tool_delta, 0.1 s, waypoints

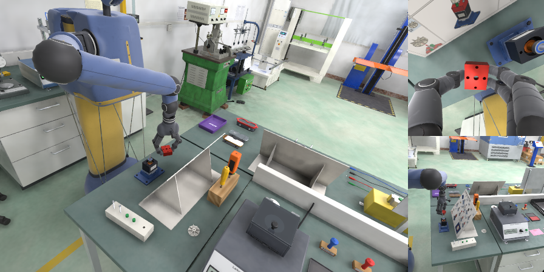R -88 732 894, 0 100 1, -91 0 -41, 42, tips 0 -32 176, 15 32 178, -15 32 178. Base. Camera 826, 9 57 82, 99 -15 0

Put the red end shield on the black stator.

R509510490499501518485t500523492i500482494m500482495 B500500499
